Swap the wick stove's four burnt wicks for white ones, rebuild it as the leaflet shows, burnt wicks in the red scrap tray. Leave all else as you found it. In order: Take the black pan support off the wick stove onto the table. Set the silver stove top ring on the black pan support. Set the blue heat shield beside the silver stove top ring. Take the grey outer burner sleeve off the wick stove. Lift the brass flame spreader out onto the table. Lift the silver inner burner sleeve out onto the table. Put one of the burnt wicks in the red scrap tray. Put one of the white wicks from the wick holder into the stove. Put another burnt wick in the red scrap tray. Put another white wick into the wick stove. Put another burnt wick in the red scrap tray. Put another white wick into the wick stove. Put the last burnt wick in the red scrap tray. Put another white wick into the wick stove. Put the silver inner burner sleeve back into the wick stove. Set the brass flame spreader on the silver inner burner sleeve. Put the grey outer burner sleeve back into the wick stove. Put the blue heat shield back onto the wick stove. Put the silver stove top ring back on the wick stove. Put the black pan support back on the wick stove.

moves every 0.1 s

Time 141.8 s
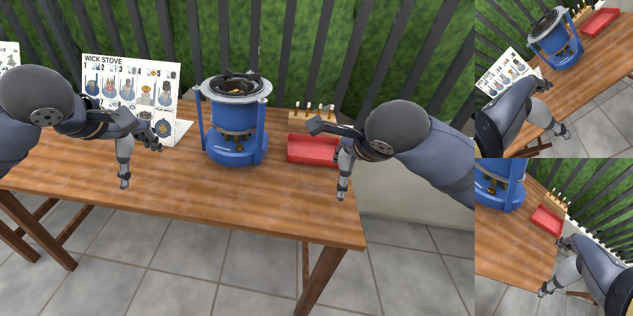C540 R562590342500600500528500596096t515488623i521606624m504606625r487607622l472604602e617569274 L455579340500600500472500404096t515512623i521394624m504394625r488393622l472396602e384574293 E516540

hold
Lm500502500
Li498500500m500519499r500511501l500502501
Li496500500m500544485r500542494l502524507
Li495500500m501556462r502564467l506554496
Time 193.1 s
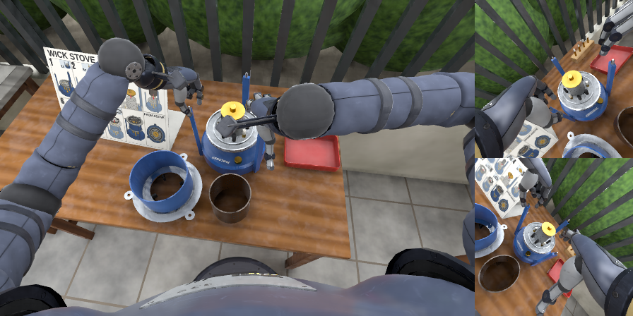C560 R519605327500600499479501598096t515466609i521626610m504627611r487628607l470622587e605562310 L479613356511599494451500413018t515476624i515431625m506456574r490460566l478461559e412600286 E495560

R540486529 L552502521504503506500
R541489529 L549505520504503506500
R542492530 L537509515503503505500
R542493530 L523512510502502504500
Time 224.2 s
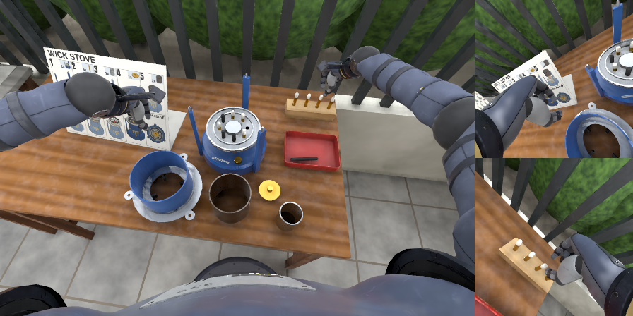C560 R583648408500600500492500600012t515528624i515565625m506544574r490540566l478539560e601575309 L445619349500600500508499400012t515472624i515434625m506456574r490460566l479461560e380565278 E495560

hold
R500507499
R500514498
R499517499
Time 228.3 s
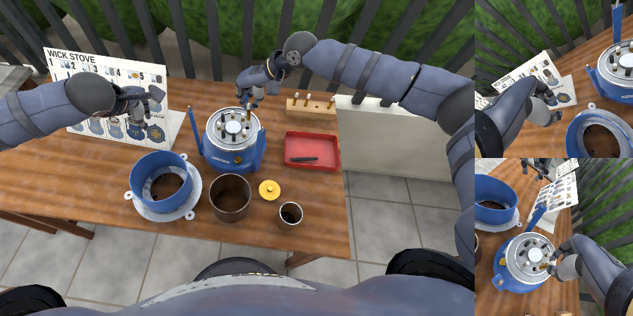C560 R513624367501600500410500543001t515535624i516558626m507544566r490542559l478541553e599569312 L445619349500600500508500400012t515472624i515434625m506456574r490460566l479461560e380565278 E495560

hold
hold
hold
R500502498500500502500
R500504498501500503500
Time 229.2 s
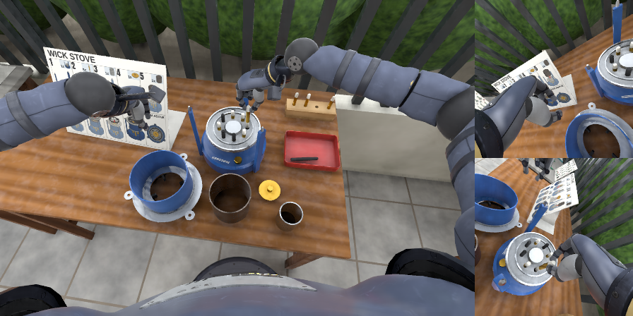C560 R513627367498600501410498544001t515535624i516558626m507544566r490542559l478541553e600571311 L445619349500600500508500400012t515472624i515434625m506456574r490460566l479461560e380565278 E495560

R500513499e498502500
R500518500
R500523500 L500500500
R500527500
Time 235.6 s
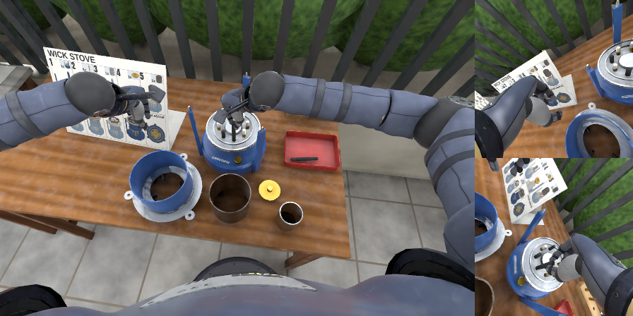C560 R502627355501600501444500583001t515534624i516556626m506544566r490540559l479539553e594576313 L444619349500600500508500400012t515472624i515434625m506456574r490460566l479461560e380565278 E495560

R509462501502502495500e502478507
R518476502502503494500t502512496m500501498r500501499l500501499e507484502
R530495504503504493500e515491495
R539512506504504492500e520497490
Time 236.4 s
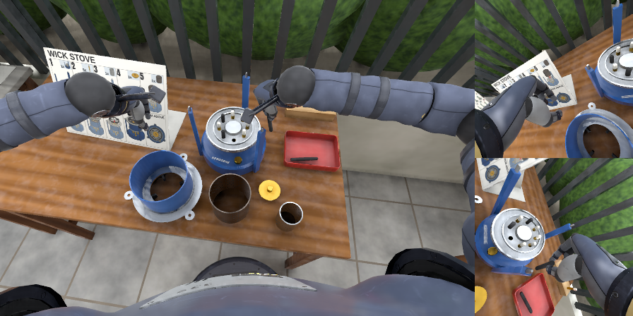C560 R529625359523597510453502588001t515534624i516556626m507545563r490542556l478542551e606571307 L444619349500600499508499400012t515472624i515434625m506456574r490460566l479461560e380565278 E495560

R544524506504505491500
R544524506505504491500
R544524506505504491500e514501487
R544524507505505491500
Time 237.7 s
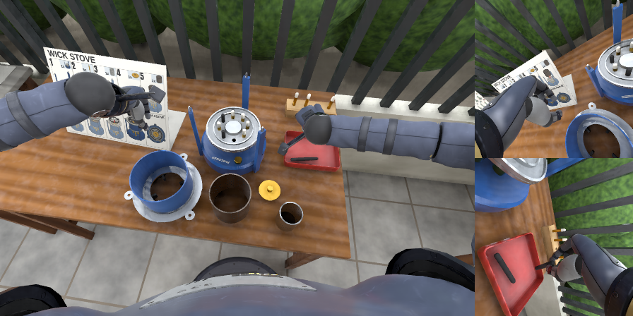C560 R565650364550585518466500594001t515534624i516556626m507545563r490543556l478542550e615578297 L444619349500600500508500400012t515472624i515434625m506456574r490460566l479461560e380565278 E495560

R500509501
R499519501e493507503
R498525499e491510503
R495526499e489512503
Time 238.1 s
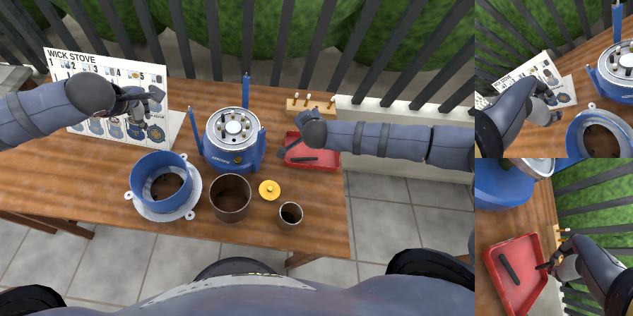C560 R565657364550585518466500594001t515534624i516556626m507545563r490543556l478542550e613580297 L444619349500600500508500400012t515472624i515434625m506456574r490460566l479461560e380565278 E495560

R489524496
R483521494
R483521493
R485522494
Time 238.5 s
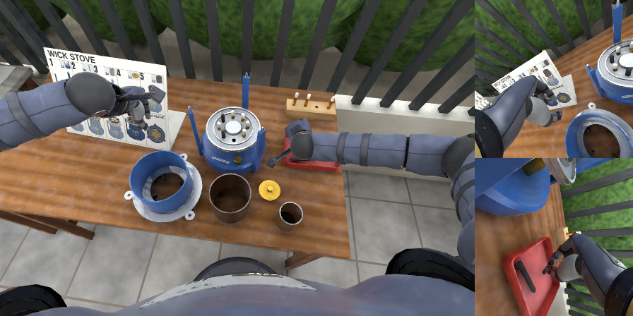C560 R559667363550585518466500594001t515534624i516556626m507545563r490543556l478542550e607587299 L444619349500600500508500400012t515472624i515434625m506456574r490460566l479461560e380565278 E495560

R490519496
R494514498t501509497i502491497
R497508499t500503499i500497499
R499504499t500499500i500501500
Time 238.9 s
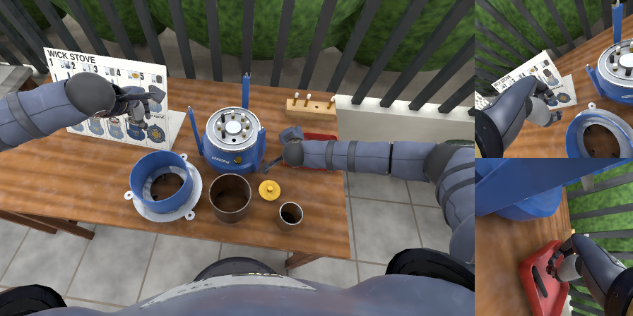C560 R555673361550585518466500594002t515534624i516556626m507545563r490543556l478542550e603591299 L444619349500600500508500400012t515472624i515434625m506456574r490460566l479461560e380565278 E495560

Rt500498500i499502500
Rt500497500i500503500
Rt500496500i499504500
Rt500494500i499509500m500498503r500500503l500499504
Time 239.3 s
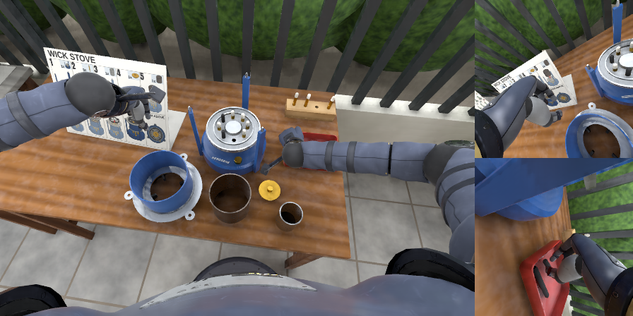C560 R556674361550585518466500594007t515531624i516559626m507545563r490543556l478542550e603591299 L444619349500600500508500400012t515472624i515434625m506456574r490460566l479461560e380565278 E495560

R500500500t500497500i499507500m500499507r500499503l500499503
Rm500499505r500498507l501498506
R500498500m500500503r500499504l500499503 L499499500
R500490500m500500502 L497492500
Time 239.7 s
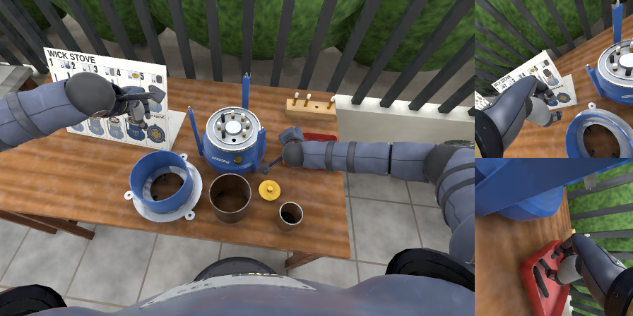C560 R555673361550585518466500594013t515527624i515566626m507543568r490541562l478540556e603591299 L444619349500600499508499400012t515472624i515434625m506456574r490460566l479461560e380565278 E495560

R500479501r500500502l500500502e507489503 L492485500
R502470503500501502500m500500502e511483503 L479485498
R506466506499502504500m500500502r500500502e515481501 L466490497
R518468515498504508500m500500502r500500502l501500502e520479497 L460499497
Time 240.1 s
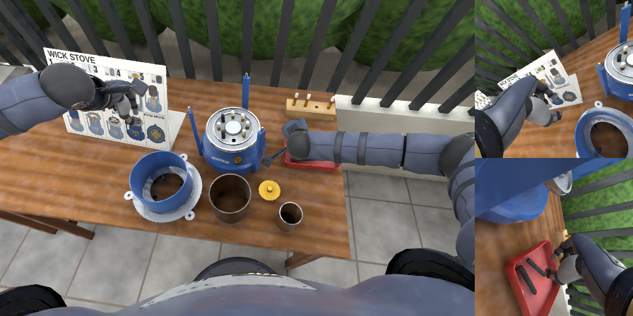C560 R556664362548586517467499594012t515527624i515566626m507543570r490541563l478540558e607585299 L438614348500600500508500400012t515472624i515434625m506456574r490460566l479461560e375561271 E495560

R529473524497506511500m500500502r500500502e523477494 L462508497
R537478530497506512500m499500502 L475514498
R538482533497506512500m499500502r500499501 L489515500
R532484538497506513500 L496510500
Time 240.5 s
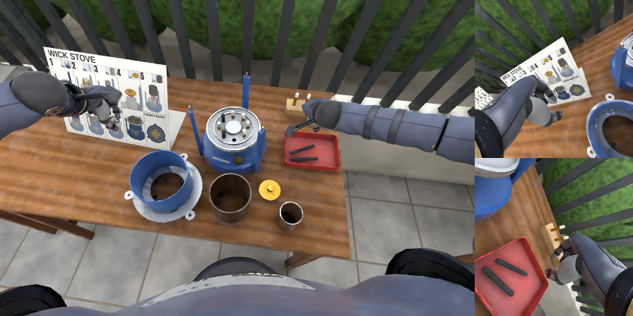C560 R570652374534594510476499597012t515527624i515566626m506543573r490541566l479540559e616576297 L425618348500600499508499400012t515472624i515434625m506456574r490460566l479461560e372560264 E495560

R522484543498506514500m500501502
R508485547498506513500m500501501
R496488549498506513500e475495525 L500500500
R490492549498506512500
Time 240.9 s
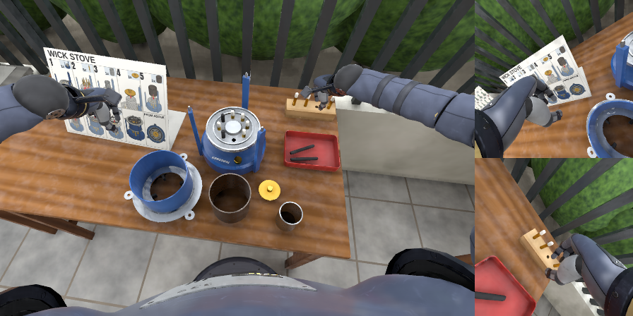C560 R574647394515599504485499599013t515527624i515566626m506544574r490540566l479540559e611573303 L424619348500600500508500400012t515472624i515434625m506456574r490460566l479461560e371560264 E495560

R492495547498505511500
R496503534498504509500
R500508521499503507500
R501508508500502504500
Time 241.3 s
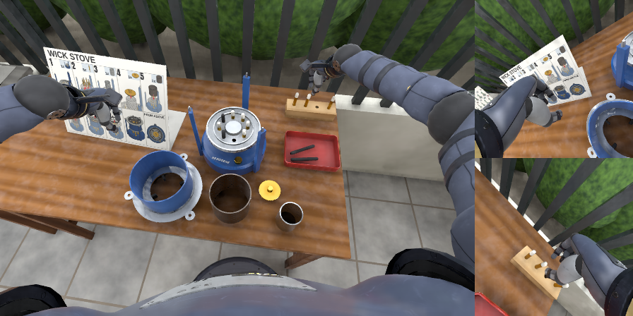C560 R572647408501600500491500600013t515527624i515566626m506544574r490540566l479540559e597575311 L425619347500600499508499400012t515472624i515434625m506456574r490460566l479461560e372561264 E495560

R501503502
hold
L500500500
hold
hold
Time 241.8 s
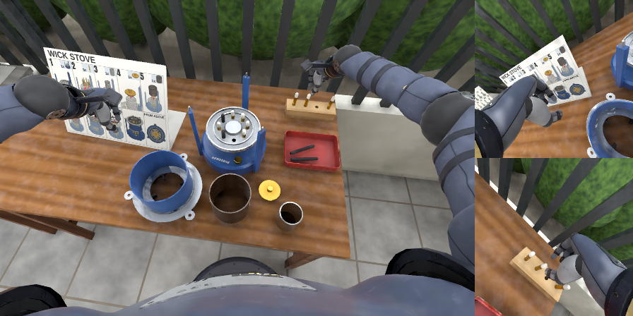C560 R572648409500600500492500600013t515527624i515566626m506544574r490540566l479540559e596575312 L424619348500600500508500400012t515472624i515434625m506456574r490460566l479461560e372561264 E495560

hold
R500508500
R499515500
R499517500
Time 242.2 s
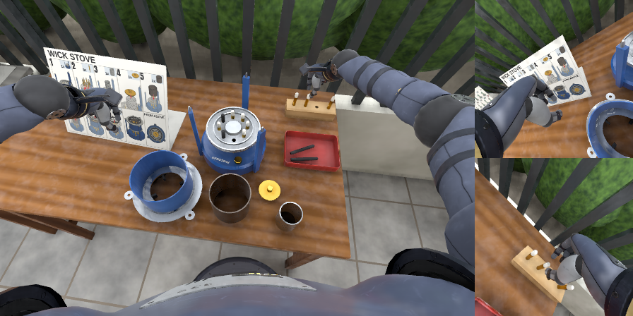C560 R572651409500600500492500600013t515527624i515566626m506544574r490540566l479540559e594577312 L424619348500600500508500400012t515472624i515434625m506456574r490460566l479461560e372561264 E495560

R500515500t500505500i501493500
R500513500
R501509500t500505500i501492500
R500505500t500505500i501492500
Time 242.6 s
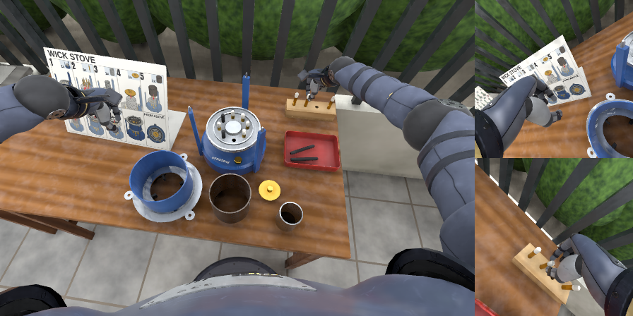C560 R572657409500600500492500600004t515532624i516559626m506544574r490540566l479540559e591580312 L424619348500600500508500400012t515472624i515434625m506456574r490460566l479461560e372561264 E495560

Rt500504500i501493500
Rt500502500i501493499
Rt500504498i501493497
Rt501509497i501490496m500500497r500500498l500500498
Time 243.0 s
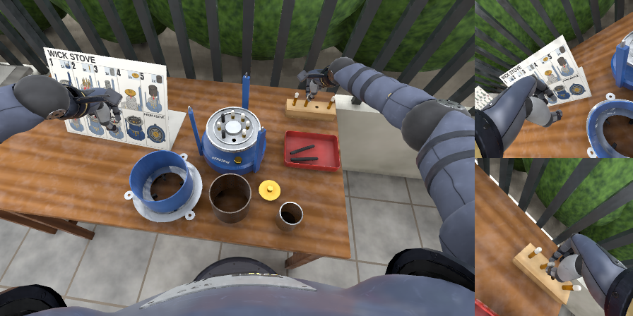C560 R572657409500600500492500600002t515532625i516555626m506544574r490540566l479540559e591580313 L424619348500600500508500400012t515472624i515434625m506456574r490460566l479461560e372561264 E495560

Rt502514495i502488495r500500497
Ri502489496m500500497l501500497
Rt501513496i502488496m500500497r500500497
R500498500m500500497r500500497l501501498
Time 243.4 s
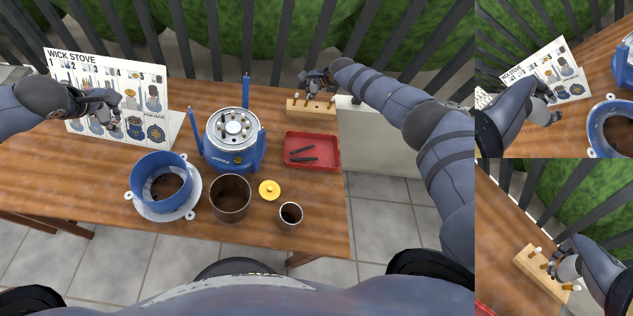C560 R572657409500600500492500600001t515534624i517556626m506544570r490540562l479540556e591580312 L424619348500600500508500400012t515472624i515434625m506456574r490460566l479461560e372561264 E495560

R500490500m500500497l500500498
R500481500t501510497i501489496m500500497r500500497l500500498
R500471499t501507498i501493497m500500497l500500498
R498464498t501506499i501494498m500500497r500501498e518481500
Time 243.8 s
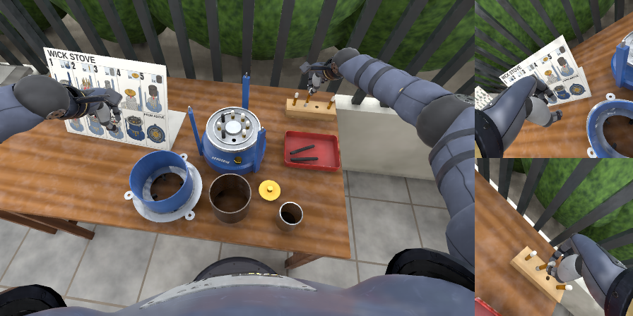C560 R572650409500600501492499600001t515534624i516556626m506544567r490540560l479540554e595577312 L424619348500600499508499400012t515472624i515434625m506456574r490460566l479461560e372561264 E495560

R489465491i501493498l500501499e520479498
R478469483499500500500m501500500r499502500e519483495
R469473476t501507498m500500501r499502500
R464474472t501508498i502491497m500501500r500501499
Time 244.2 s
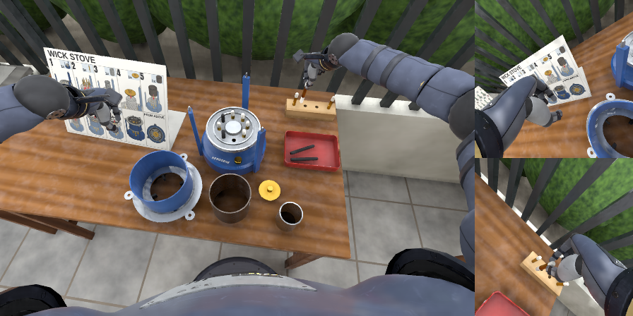C560 R562635402500600500492500600002t515534624i516556626m507544566r490542559l479541553e603569310 L424619348500600499508499400012t515472624i515434625m506456574r490460566l479461560e372561264 E495560

R462477470t501510497i502490496m500501499r500501498l500500499
R462478470t501511497i502489496m500501498
R461479470t501512496i501488495m500500498r500501498l500501498
R461480470m500500498e497494504
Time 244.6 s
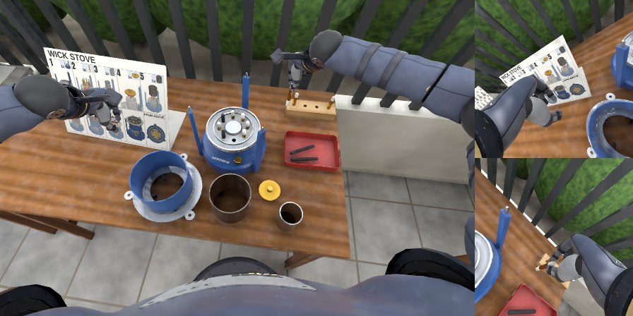C560 R545626389500600500492500600001t515534624i516555626m506545564r490542557l478541552e606567309 L424619348500600499508499400012t515472624i515434625m506456574r490460566l479461560e372561264 E495560

R460481469i502488496e494493506
R460482469e490495508
R460482469e489497508
R460484469e484499510
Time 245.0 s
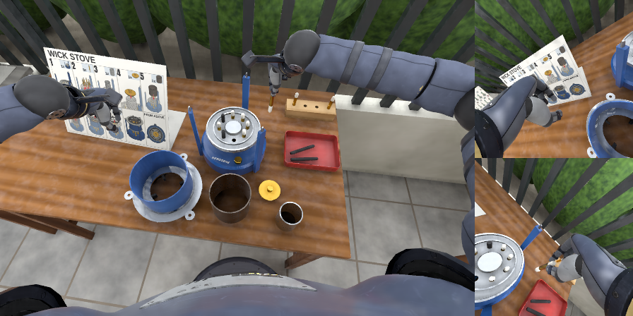C560 R528618375500600500492500600001t515534624i516556626m507545563r490543556l478542551e603565312 L424619348500600499508499400012t515472624i515434625m506456574r490460566l479461560e372561264 E495560

R459487468e481500511
R459490468e478500512
R460495469t501510497i501489496e475502512
R463501471t501508498i501490497e472505511
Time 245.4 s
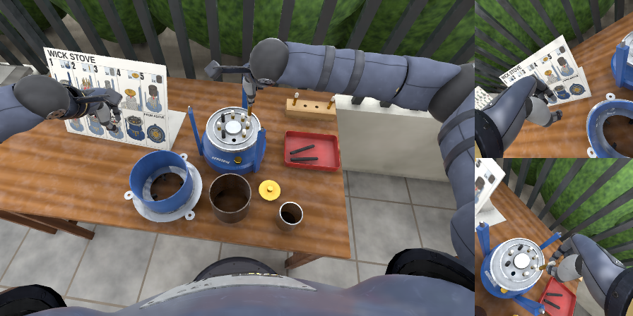C560 R511614362500600500492500600001t515534624i516556626m507545563r490543556l478542551e594565317 L425619348500600499508499400012t515472624i515434625m506456574r490460566l479461560e372561264 E495560

R469512476t501507498i501491497
R477519481t501505499i501493498m500500501r500500501l500499501
R486523488m500499502r500500502l501499502
R494522494i501494498m500499503r500499502
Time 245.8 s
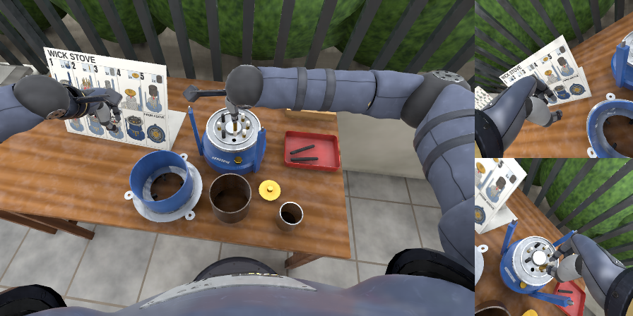C560 R502622355500600500492500600002t516533625i516556626m507544564r490542558l478541552e585570318 L425619348500600500508500400012t515472624i515434625m506456574r490460566l479461560e372561264 E495560

R498514499
hold
R500500500
hold
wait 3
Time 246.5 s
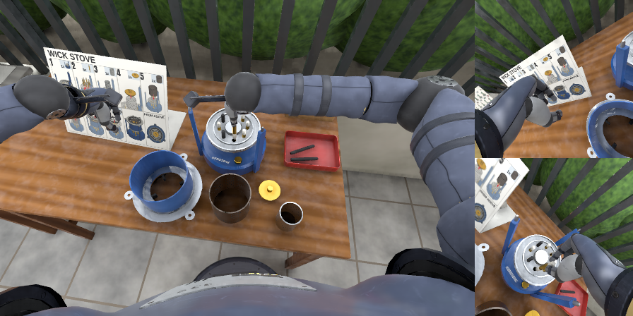C560 R502625355500600500492500600002t516533625i516556626m507544566r490542558l479541553e584572318 L424619348500600500508500400012t515472624i515434625m506456574r490460566l479461560e372561264 E495560

R499502501
R499504501500500501500
R499504501
R500503501
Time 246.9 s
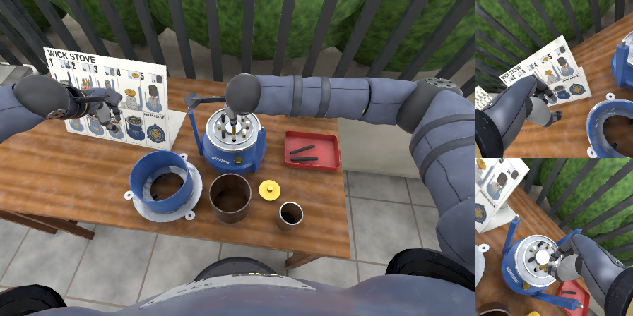C560 R502626356499600500492500600002t516533625i516556626m507544566r490542558l479541553e584573318 L424619348500600500508500400012t515472624i515434625m506456574r490460566l479461560e372561264 E495560

R500505500
R500508499
R500513499
R500517500e499506498
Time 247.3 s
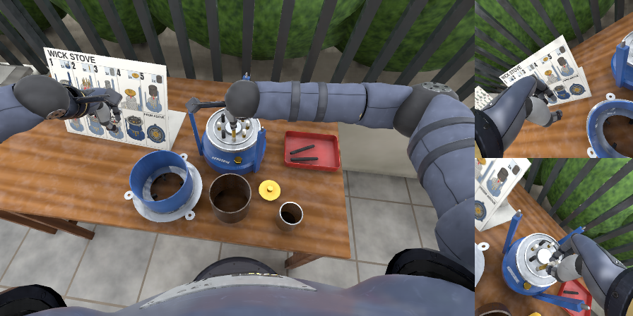C560 R502631355499600500492500600002t516533625i516556626m507544566r490542558l479541553e584575317 L424619348500600500508500400012t515472624i515434625m506456574r490460566l479461560e372561264 E495560

R500523500e498507498
R500526500
R501524500
R501519500
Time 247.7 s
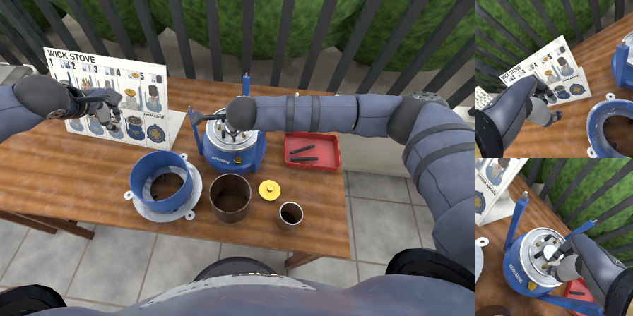C560 R502641355499600500492500600002t516533625i516556626m507544566r490542558l479541553e583579316 L425619348500600500508499400012t515472624i515434625m506456574r490460566l479461560e372561264 E495560

R501513500
R500509499
hold
R500501500
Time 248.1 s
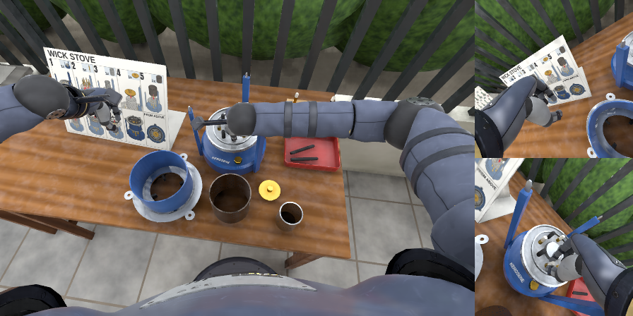C560 R502644355499600500492500600002t516533625i516556626m507544566r490542558l479541553e583581315 L424619348500600500508500400012t515472624i515434625m506456574r490460566l479461560e372561264 E495560

hold
hold
hold
R500500500t500503499i501497499
R500501500t500501500i500499500
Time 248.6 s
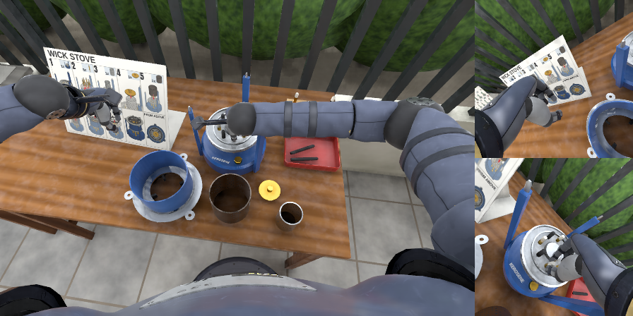C560 R502644355499600500492500600002t516533625i516556626m507544566r490542558l479541553e583581315 L424619348500600500508500400012t515472624i515434625m506456574r490460566l479461560e372561264 E495560

Rt500498500i500501500
Rt500497500i499503500
Rt500496500i499504500
Rt500493500i499510500m500500502r500500502l500500502
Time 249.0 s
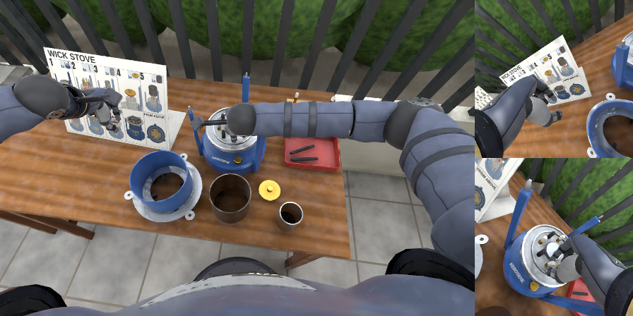C560 R502644355499600500492500600007t515530625i516559626m507544566r490542558l479541553e583581315 L424619348500600500508500400012t515472624i515434625m506456574r490460566l479461560e372561264 E495560

Rt500496500i499508499l500498503
Rt500499500m500500502l501498503
Rm500500502r500500502l500498503
Rm500500502
Rm500500502r500500502l500500502
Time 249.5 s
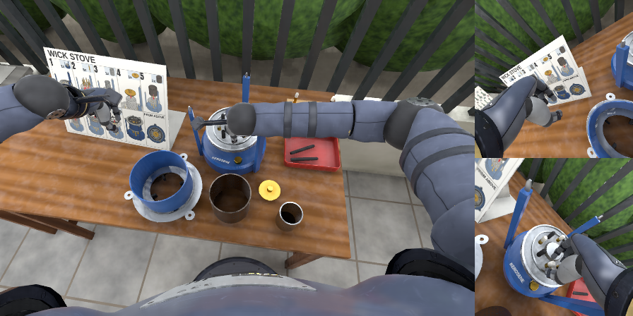C560 R502644355499600500492500600013t515527625i515566625m507544569r490542562l478538557e583581315 L424619348500600500508500400012t515472624i515434625m506456574r490460566l479461560e372561264 E495560

R500498500m500500502r500500502 L499499500
R500490500i500499500m500500502l501500502 L497492500
R500482500500501500500m499500502r499500502 L492485499
R496480501500505500500m499500502l500500501 L479484498
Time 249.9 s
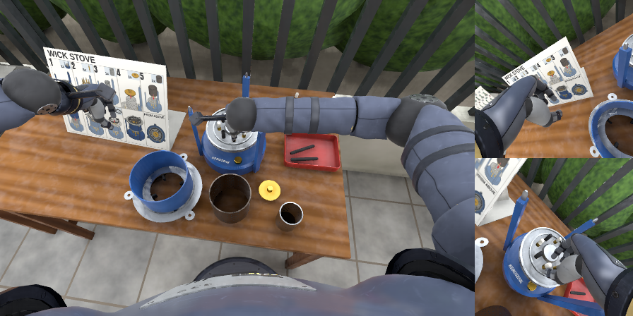C560 R501639356499600500493500600013t515528625i515566625m506544572r490541564l479538559e583580315 L422615347500600500508500400012t515472624i515434625m506456574r490460566l479461560e371559262 E495560

R491483502500509500500m500500502e485493507 L467489497
R485488504500513499500m500500502r500499501 L460499496
R483492505500515499500m500500502 L462508496
R485498504500512499500 L474514498
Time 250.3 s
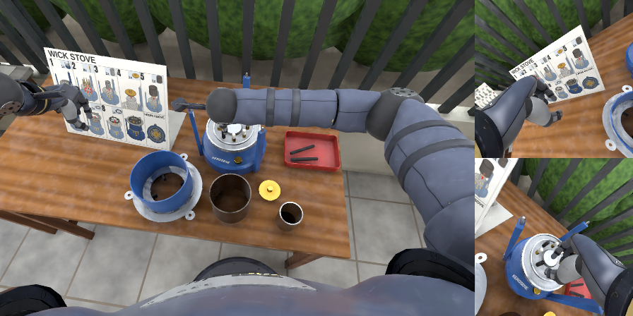C560 R496635357500600500512500599012t515528625i515566625m506543574r490541565l478539559e574579318 L406616346500600500508500400012t515472624i515434625m506456574r490460566l479461560e368556253 E495560

R491501503500509499500r500499501 L488515499
R497502501 L497510500
R500501500 L500503500
hold
